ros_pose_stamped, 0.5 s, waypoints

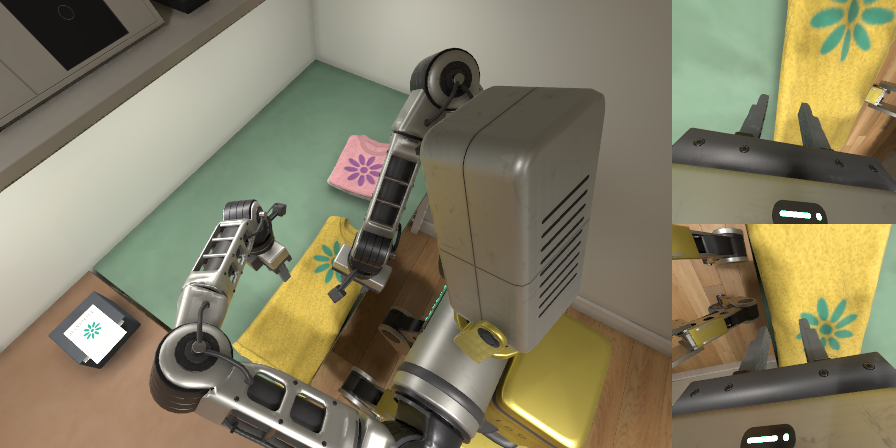R 278 -18 854, 13 2 -99, 98 15 13, 39. L 442 60 854, -19 0 -98, -98 7 19, 41. Base. Camera 137 228 1595, 31 -41 -86, -81 -58 -2
right_pose: {position: {x: 0.2783, y: -0.0180, z: 0.8537}, orientation: {x: 0.652, y: 0.755, z: 0.049, w: 0.046}}
right_gripper: {position: 0.0394}
left_pose: {position: {x: 0.4420, y: 0.0600, z: 0.8536}, orientation: {x: 0.679, y: -0.728, z: -0.063, w: 0.071}}
left_gripper: {position: 0.0406}
base: {forward: 0.0000, left: 0.0000, turn_left: 0.000}

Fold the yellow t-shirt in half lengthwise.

right_pose: {position: {x: 0.2717, y: 0.0173, z: 0.8196}, orientation: {x: 0.690, y: 0.717, z: 0.072, w: 0.068}}
left_pose: {position: {x: 0.4334, y: 0.0229, z: 0.8179}, orientation: {x: 0.717, y: -0.690, z: -0.069, w: 0.072}}
base: {forward: -0.0002, left: 0.0000, turn_left: 0.000}
